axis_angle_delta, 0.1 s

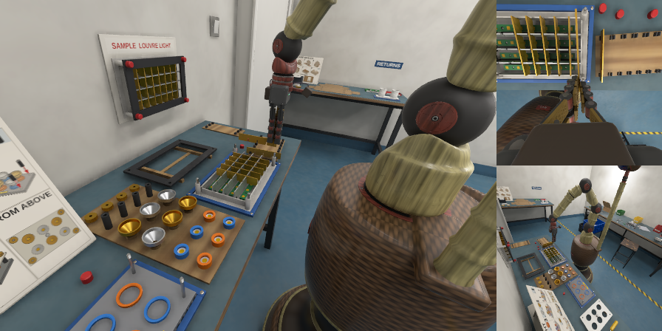R 409 -134 119, 0 -1 -100, 21 -98 1, 2. Base. Camera 149 530 412, 41 -76 -50, -86 -50 7

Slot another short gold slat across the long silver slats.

position: -0.5 5.4 0.0; rotation: 0.64 0.13 -0.76 1.0; gripper: 0.0
base: 0.0 0.0 0.0
